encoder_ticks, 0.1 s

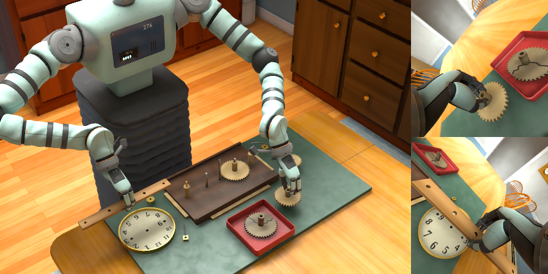R joints 43 76 -65 129 47 -72 100, 413 -266 136, 0 0 -100, 100 0 0, 27, tips 13 19 104, 18 59 105, 4 59 105. L joints 54 35 -55 70 50 -64 68, 619 176 82, 1 0 -100, -100 0 -1, 10, tips 13 -29 104, 20 -52 105, 5 -50 104. Torso joints 287. Base. Camera 1453 -682 1264, -64 43 -63, 58 81 -3
2533,2917,1306,3512,2578,1225,3186,27,13,19,104,18,59,105,4,59,105,2663,2448,1420,2849,2615,1321,2825,10,13,-29,104,20,-52,105,5,-50,104,287,0,0,2048

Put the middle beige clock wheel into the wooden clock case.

2533,2917,1306,3513,2578,1225,3187,12,14,38,99,17,47,102,4,54,103,2674,2480,1441,2929,2658,1238,2859,0,15,-41,100,19,-45,103,5,-45,103,287,0,0,2048
